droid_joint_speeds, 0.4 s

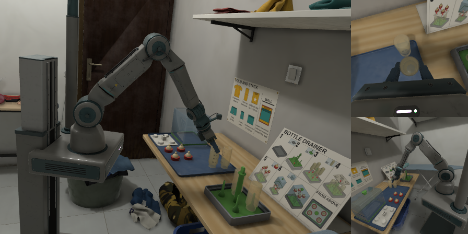R joints -12 35 9 112 -111 7 -67, 632 185 118, 56 14 -81, 23 -97 -1, 46. Torso joints 512. Base. Camera 421 -1071 625, 0 96 -29, 99 4 12

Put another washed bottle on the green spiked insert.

[-0.06, -0.32, -0.56, 0.15, 0.10, -0.56, -0.36, 0.66, 0.000, 0.000, 0.000, 0.000]
